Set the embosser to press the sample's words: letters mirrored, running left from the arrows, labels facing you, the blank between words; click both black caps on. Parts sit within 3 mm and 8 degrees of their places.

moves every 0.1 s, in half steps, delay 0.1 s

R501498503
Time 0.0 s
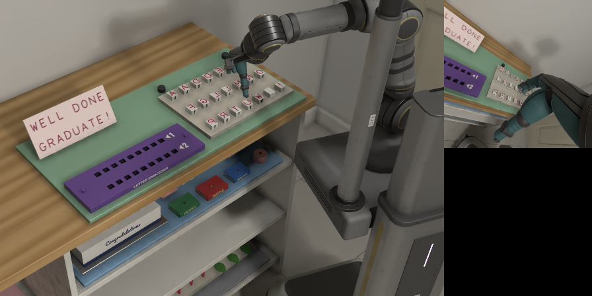C541 R517719557500600500467500594080t513490603i518589604m503590605e602677560

B498503505
B491512517
B482523534
B474534550
B468541561
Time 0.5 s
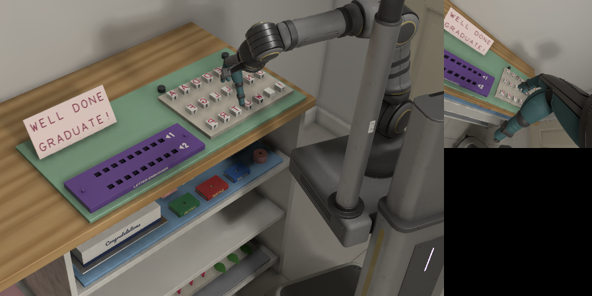C541 R511719539500600500459500591080t513490603i518589604m503590605e595677550

B464545567
B463546569
B465544567
B469539559
B476530546
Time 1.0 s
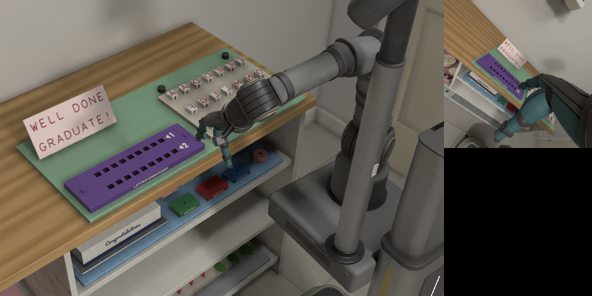C541 R503719487500600501438500578080t513490603i518589604m503590605e582677519

B484520530
hold
hold
hold
hold
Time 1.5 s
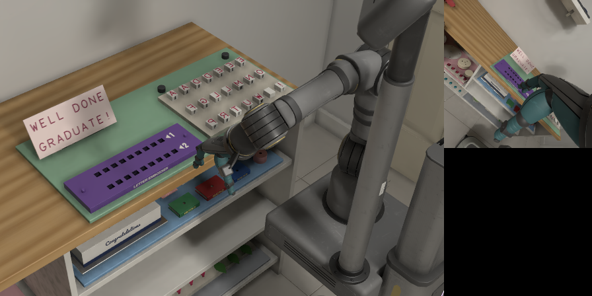C541 R503719477500600500434500575080t513490603i518589604m503590605e581677512

hold
hold
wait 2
R500500504
R496502509499500497500
R494506515500498496500
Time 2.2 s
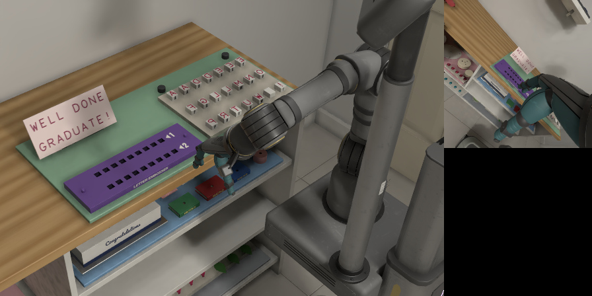C541 R503719476500600500434500575080t513490603i518589604m503590605e580677511

R488512523499498493500
R482516532498496490500
R479520541497496486500
R475526550498494484500
R474530558496494483500
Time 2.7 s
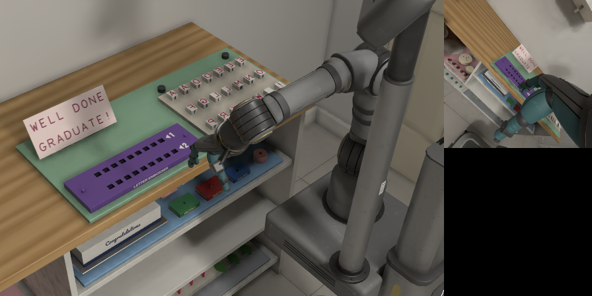C541 R500723482508600499432506573080t513490603i518589604m503590605e579677512

R472534568494492482500
R470536578491492481500
R469538585489492480500e485500520
R470540594488492482500
R472540603485490483500
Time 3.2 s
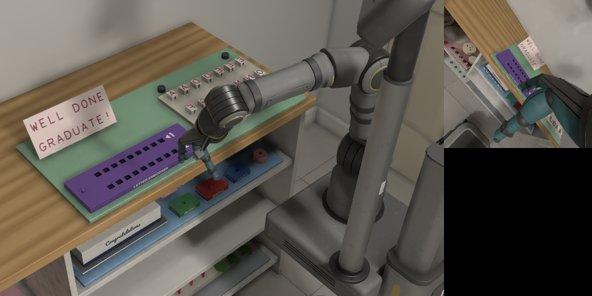C541 R494730496521598494430519569080t513490603i518589604m503590605e577677514

R474542615485490485500
R478540621483490489500
R482540627482492492500e492500529
R488540634482492497500e495500533
R495538641482492501500e496500535
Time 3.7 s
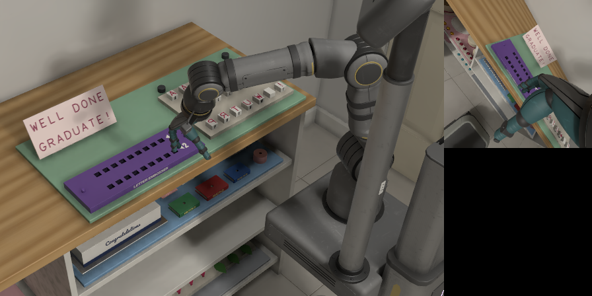C541 R490738519530594485428533561080t513490603i518589604m503590605e575677519

R503536649483494504500e501502533
R511534652484496506500e504502532
R519532653486498512500e506502533
R528530657491498516500e508500532
R537526656495500517500e514500530
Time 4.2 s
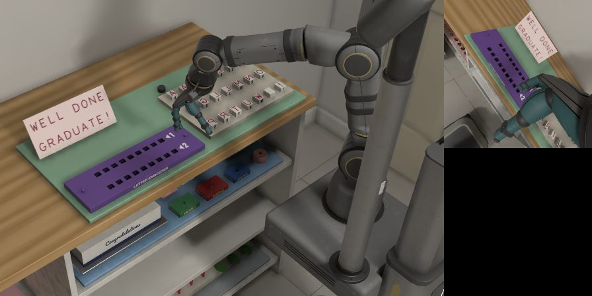C541 R492746549526594476424535554080t513490603i518589604m503590605e575678526

R548524656499502519500e514500528
R555522653503506519500e517500527
R565520651508508518500e520500526
R572518645510508517500e521500522
R579516637513510516500e522500520
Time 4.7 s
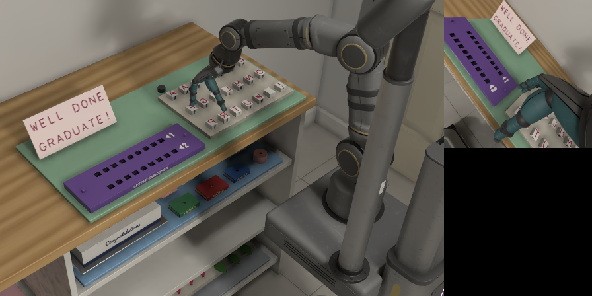C541 R502750579513596477422524557080t513490603i518589604m503590605e579678532

R585516629515510515500e522500516
R589514619516512513500e522500514
R591512609518512510500e523500512
R590510600518514508500e521500511
R589508589517514505500e520500508
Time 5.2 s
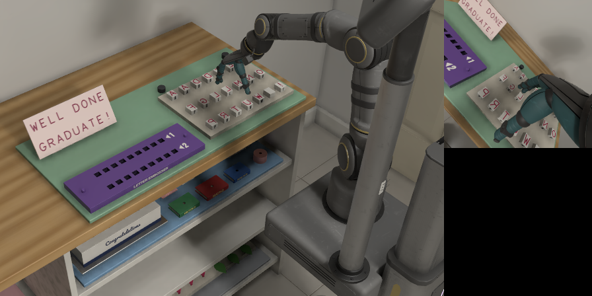C541 R519753603503599487425510565080t513490603i518589604m503590605e583678535

R585506577516512504500e517500505
R577506565514512502500e516500502
R569506553513510501500e514500502
R558504542511508500500e513500501
R547502533509506499500e511498500
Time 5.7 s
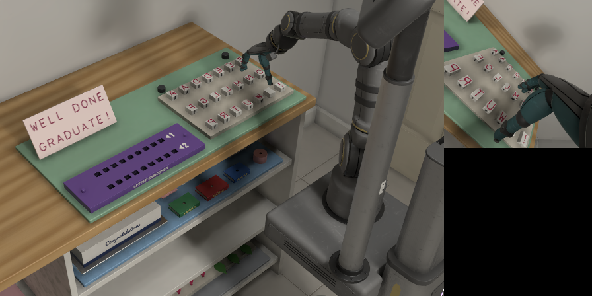C541 R535754616500600497430502571080t513490603i518589604m503590605e586678536

R534502523506506500500
R522502516504504500500
hold
hold
hold
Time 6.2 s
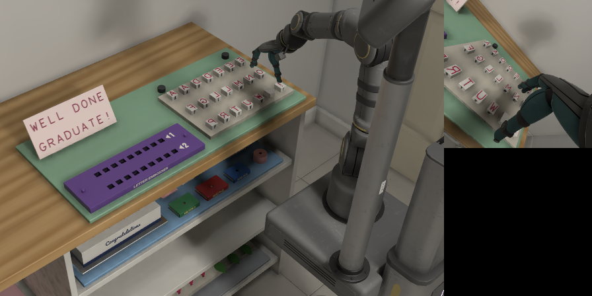C541 R539755619500600500432500573080t513490603i518589604m503590605e587678536

hold
R497542503t500504501i500497501m500496500
R494582504t500509501i500491501m500491500
R489594506t500511501i500489501m500488500
R486576507t500513500i500488500m500488500
R486550507t500511500i500490500m500488500
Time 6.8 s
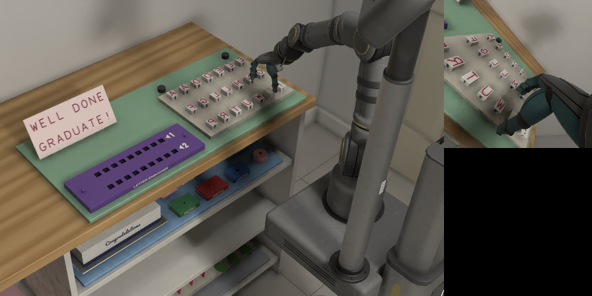C541 R538767620500600500432500573064t513501605i518578606m503578605e588680543

R484536506t500508500i500494500m500492500
R486526507t500510500i500494500
R489520506t500503500i500499500
Rt500503500i500496500m500496500
Rt501512498i500492499m500494499
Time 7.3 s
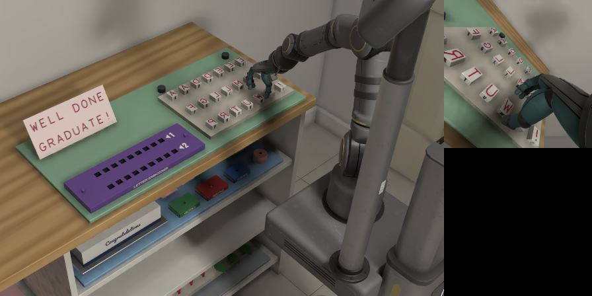C541 R536773621500600500432500573046t513511605i518570606m503570605e588682548

Rt500501500i500498500m500498500
Rt500506500i500496500m500497500
Rt499494500i500502500m500501500
Rt500496500
R500506500t500503500i500495500m500495500
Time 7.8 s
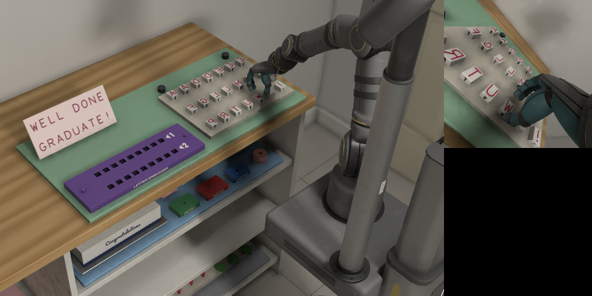C541 R535773621500600500432500573040t513514604i518566605m504567605e587682548

R500518500t500504500i500495500m500495500
R500528500t500505500
R500530500t500504500i500495500m500495500
R499524502t500504500i500495500
Ri500495500m500495500
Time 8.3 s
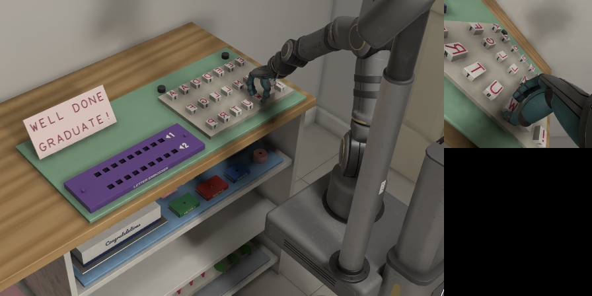C541 R535777621500600500432500573028t513519604i518559605m504560605e588683551

Rt500504500i500495500m500495500
R500502500t500499500i501500500m500495500
Rt500502500i500499500m500501500
Rt500507499i500496499m500500499
Rt500509498i499495499
Rt501509498i500494498m500497499
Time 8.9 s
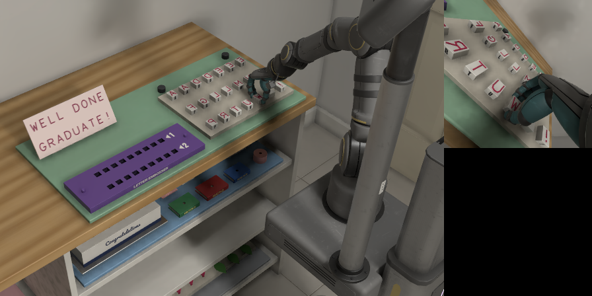C541 R535778621500600500432500573025t513520605i518557605m504558605e588683551

hold
hold
R499486502
R497470501
R488456497
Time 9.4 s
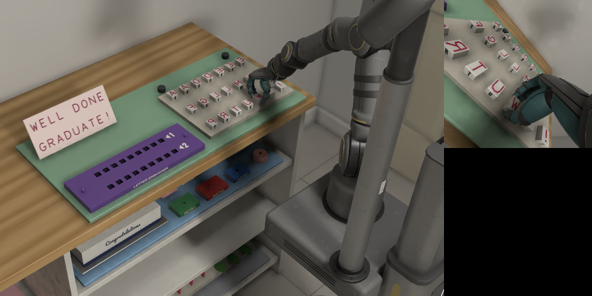C541 R535777621500600500432500573024t513520604i518556605m504557605e588683550

R474450489
R446452478
R421458467
R396470453
R385484443
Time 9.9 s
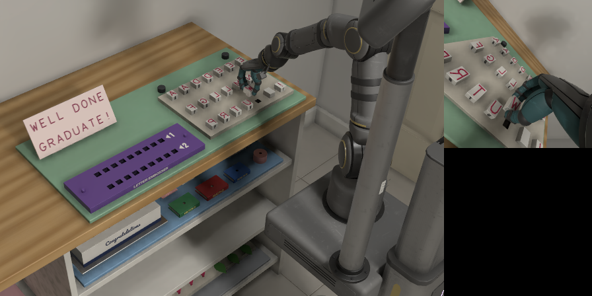C541 R524768617500600500432500573024t513520604i518556605m504557605e582681544

R378494434
R378498428
R379498421
R383500417
R386500414
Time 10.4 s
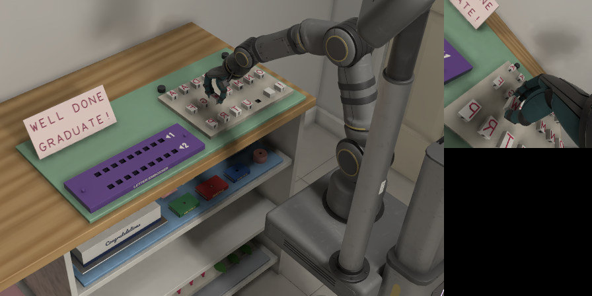C541 R500767602500600500432500573024t513520604i518556605m504557605e571681540

R390500411
R395498409
R399500408
R408506410
R414512415
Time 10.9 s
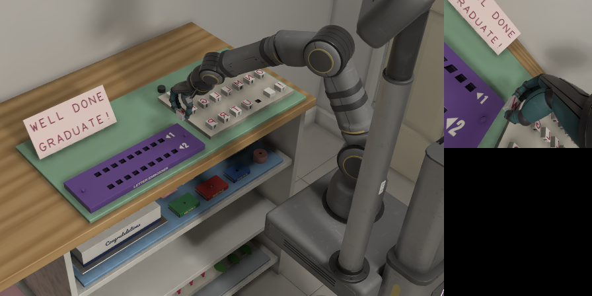C541 R479767584500600500432500573024t513520604i518556605m504557605e560684534

R432516428
R451516447
R472512469
hold
hold
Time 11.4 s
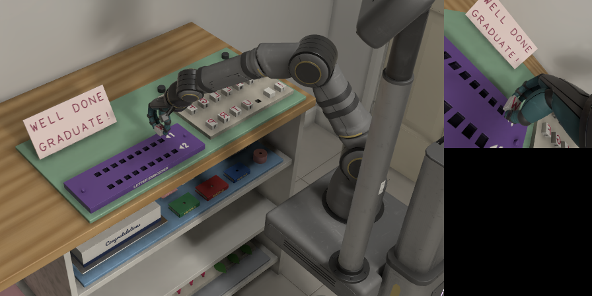C541 R469770574500600500432500573024t513520604i518556605m504557605e553687531

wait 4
R501498503
R503498503
hold
hold
R501498503
hold
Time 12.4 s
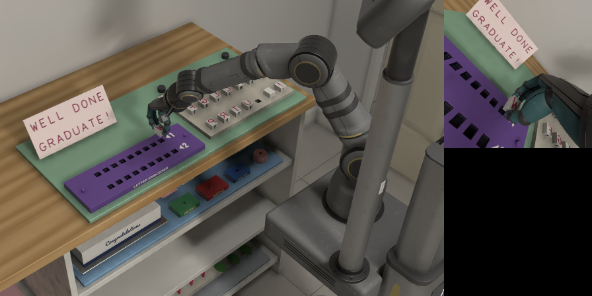C541 R469770574500600500432500573024t513520604i518556605m504557605e553687531

hold
R502502501
R502506501
R502512501
R502514501
R502514501
R502514501
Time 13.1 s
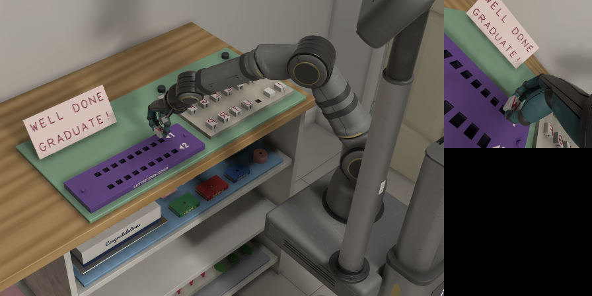C541 R469772574500600500432500573024t513520604i518556605m504557605e553688531

R502514501
R501514503
R501514503
R501514503
R501514503
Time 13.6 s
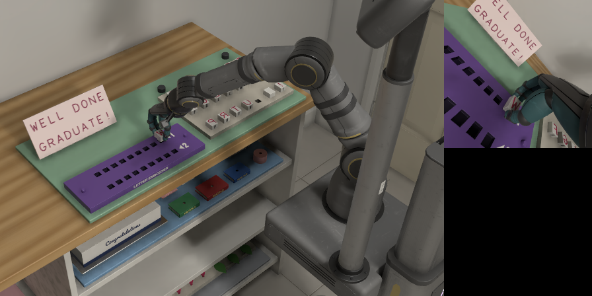C541 R469775574500600500432500573024t513520604i518556605m504557605e551688531

R502514501
hold
hold
hold
hold
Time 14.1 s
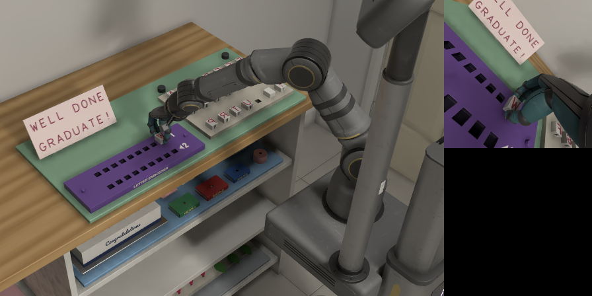C541 R469777574500600500432500573024t513520604i518556605m504557605e551689531

Rt501504500i499497500m500499500
R501498503t500499500i500499500m500499500
Ri500501500m500501500
R501496503t500498500i500502500m500502500
R499484502t500498500i500503500m500503500
R501470503t500497500i500503500m500504500
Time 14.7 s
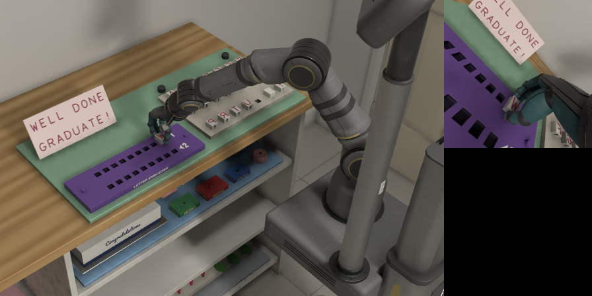C541 R469777574500600500432500573027t513518605i518558605m503558605e551689531

R505456515t500494500i500508500m500508500
R508452532
R517462563
R526474593t500498500
R536486621i500501500m500501500
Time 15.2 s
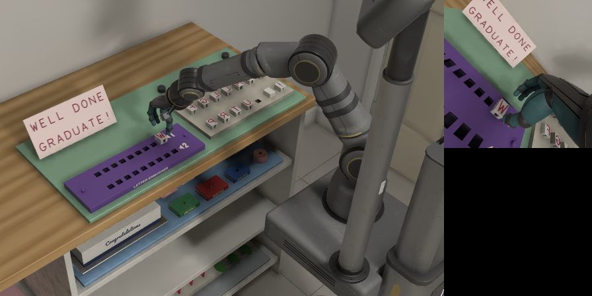C541 R470769580500600500432500573041t513512605i518566605m503566605e554687535

R543494635
R552498641
R558500641
R563498641
R566498638
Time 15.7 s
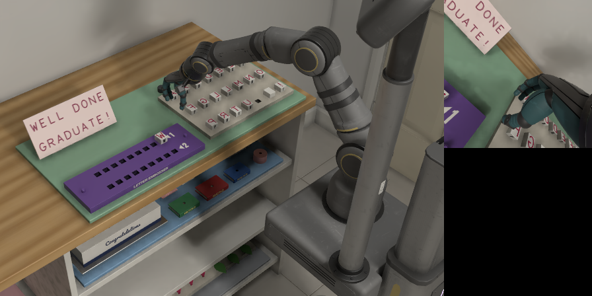C541 R480768606500600500432500573042t513512605i518567605m503567605e558690548

R569498635
R571500631
R573504628
R575510622
R576516618
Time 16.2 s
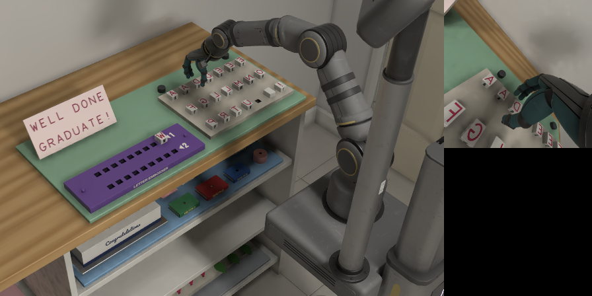C541 R493768633500600500432500573042t513512605i518567605m503567605e565697563

R573522611
R560522590
R546518567
R528512538
R514504519
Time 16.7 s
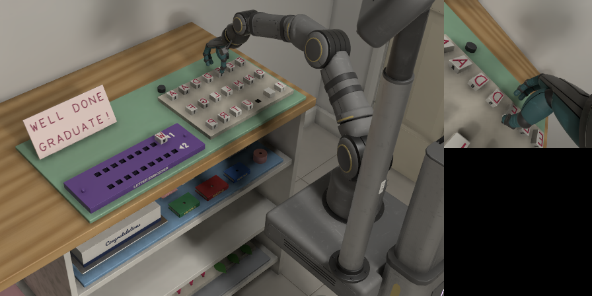C541 R506772652500600500432500573042t513512605i518567605m503567605e569706572

hold
hold
R500500500
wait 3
R499500497
hold
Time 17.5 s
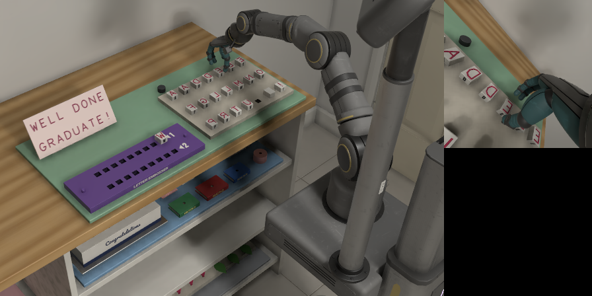C541 R507773653500600500432500573042t513512605i518567605m503567605e569707573

hold
hold
hold
R500512500t500505500i500495500m500495500
R500522500500498500500
R500530500t500505500i500495500m500495500
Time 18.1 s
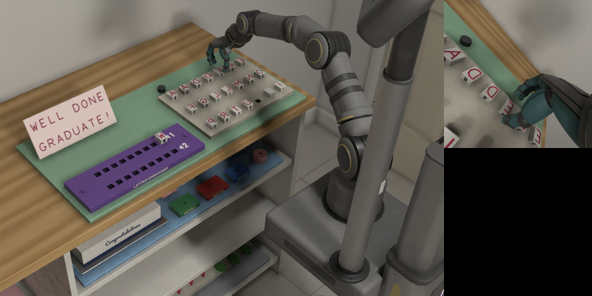C541 R507774653500600500432500573036t513514605i518564605m503564605e569707573

R500528500t500505500i500495500m500495500
R500520500t500505500i500495500m500495500
Ri500495500m500495500
Rt500505500i500495500m500495500
Rt500499500i500495500m500495500
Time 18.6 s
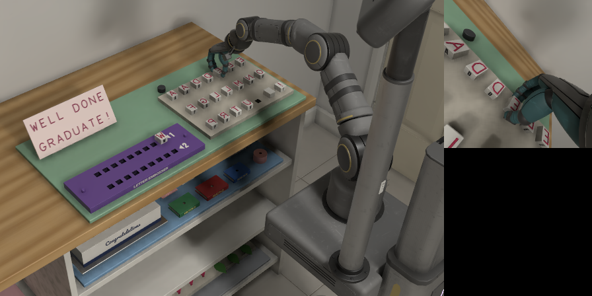C541 R507778653500600500431500573025t513519605i518557606m503557605e569708574

Rt500502500i500499500m500499500
Rt500507498i499497499
Rt501511498i499497499m500500499
Ri500496499m500499499
Ri500494499m500496499
hold
R500492500
R500478500t500509498m500497499e507494499
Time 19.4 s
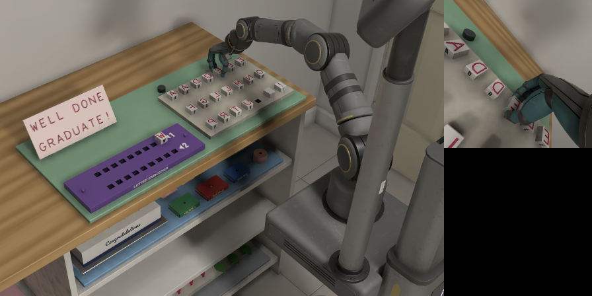C541 R507778653500600500431500573024t513520605i518556606m503557605e569708574

R498462495e507486494
R490452487
R478450469
R460454446
R445464425
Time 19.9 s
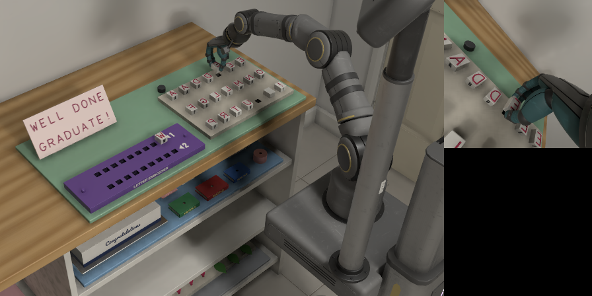C541 R504770649500600500431500573024t513520605i518556606m503557605e569704571

R434476408
R430490397
R429496390
R428498386
R430498382
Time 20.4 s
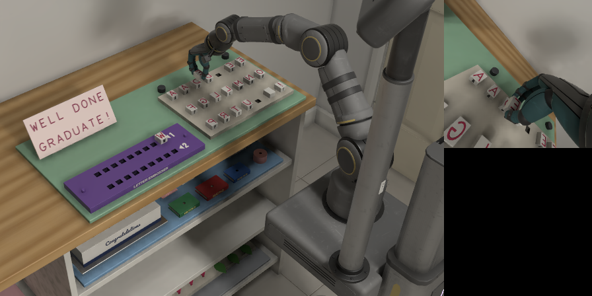C541 R490767629500600500431500573024t513520605i518556606m503557605e563695559

R431500378
R432500376
R436500374
R440498373
R445498371
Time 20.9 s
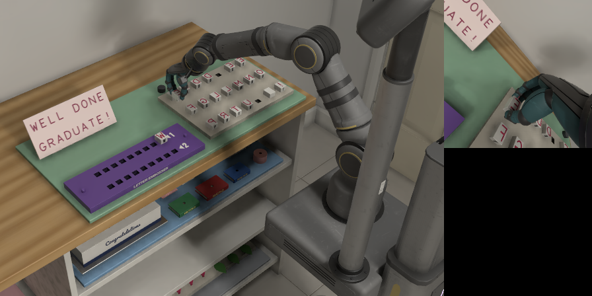C541 R476767603500600500431500573024t513520605i518556606m503557605e556690546

R449500368
R453504368
R459510370
R467514387
R475516409
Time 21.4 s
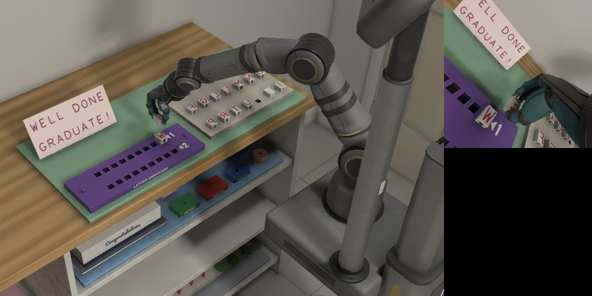C541 R466768577500600500431500573024t513520605i518556606m503557605e552688533

R484512439
hold
hold
hold
R502500501
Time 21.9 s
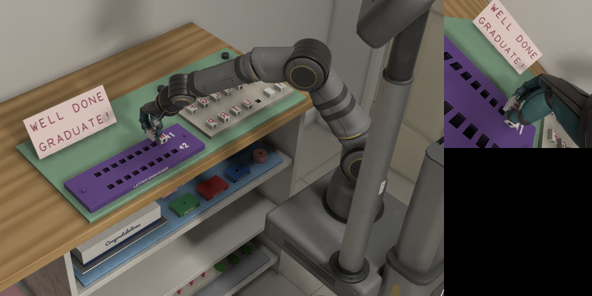C541 R464770569500600500431500573024t513520605i518556606m503557605e551689530

hold
R502500501
R502504501
R502508501
R502512501
R502514501
R502514501
R502516501
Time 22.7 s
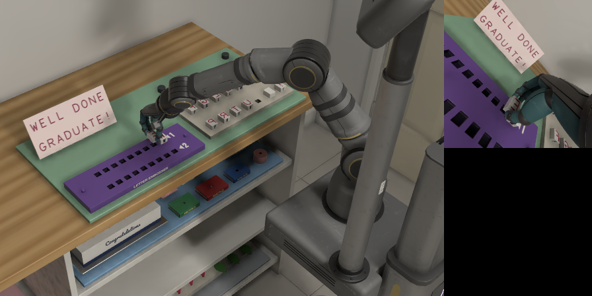C541 R464772569500600500431500573024t513520605i518556606m503557605e550689530

R502516501
R501514503
R499514502
R499514502
R500514500
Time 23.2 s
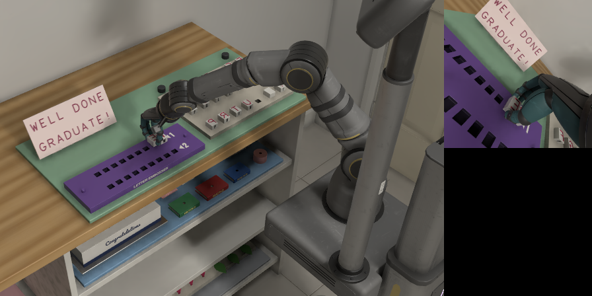C541 R464775569500600500431500573024t513520605i518557606m503557605e549690530

R502510501
hold
hold
hold
hold
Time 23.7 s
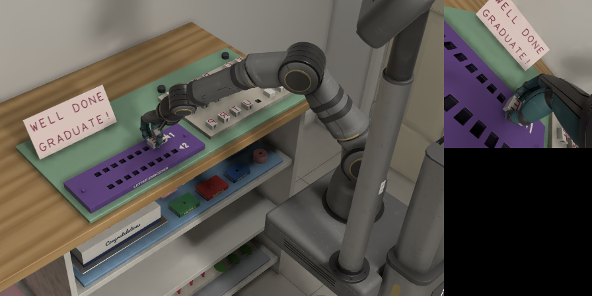C541 R464777569500600500431500573024t513520605i518556606m503557605e548691529

R501502503
R503502503
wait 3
R501500503t501507499
Rt501503499i500497499m500499499
Rt500499500i500501500m500501500
R502498501
R502484501t500499500i500502500m500502500
R503470503t500498500i500503500m500503500
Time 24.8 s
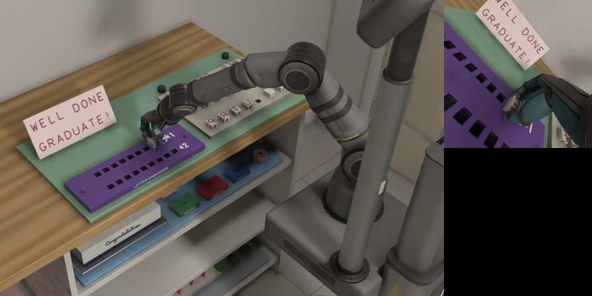C541 R464777569500600500431500573027t513518605i518558606m503558605e548690530

R506456511t500496500i500504500m500504500
R513452525t500492500i500510500m500508500
R526460548t500494500i500508500m500507500
R538474570
R551488591i500501500
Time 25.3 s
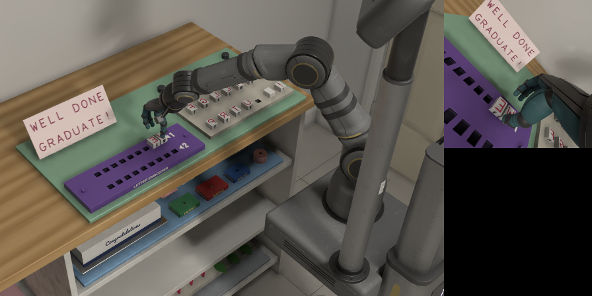C541 R468769575500600500431500573042t513512605i518567606m503566605e553687532

R560494601
R568498606
R572498608
R577498608
R578500604
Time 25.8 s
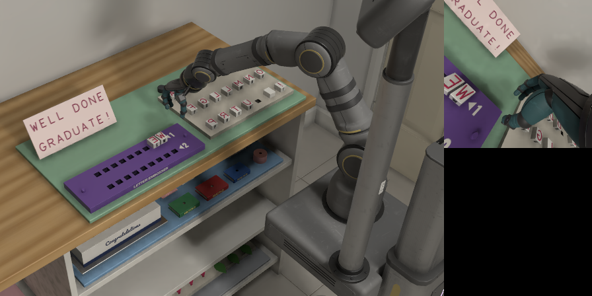C541 R481768596500600500431500573043t513511605i518567606m503567605e560686541

R581504601
R585510598
R586516594
R583520587
R570520570
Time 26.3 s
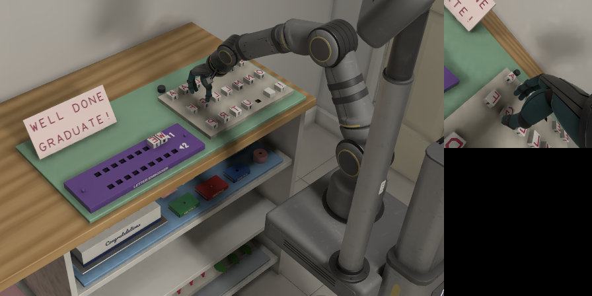C541 R497771615500600500431500573043t513511605i518567606m503567605e567687550

R554518553
R533512531
hold
hold
hold
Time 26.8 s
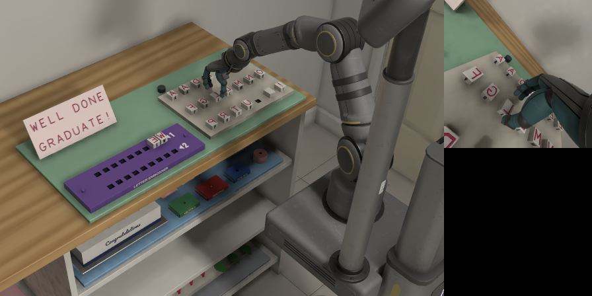C541 R504773622500600500431500573043t513511605i518567606m503567605e571688554

hold
R500512500t500506500i500494500m500495500
R500522500500502500500
R500530500i500494500m500495500
R500528500t500505500i500493500m500495500
Rt500505500i500493500m500495500
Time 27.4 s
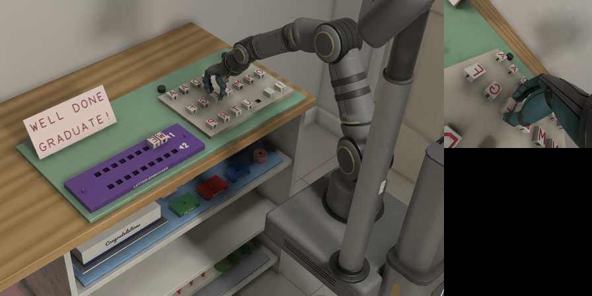C541 R504777622500600500432500573031t513517605i518560606m503561605e570689555

R502510501i500493500m500495500
Rt500505500i500495500m500495500
Rt500500499i500498499m500495500
Rt500503499i500495499m500499500
Rt500508498i499492498m500499499
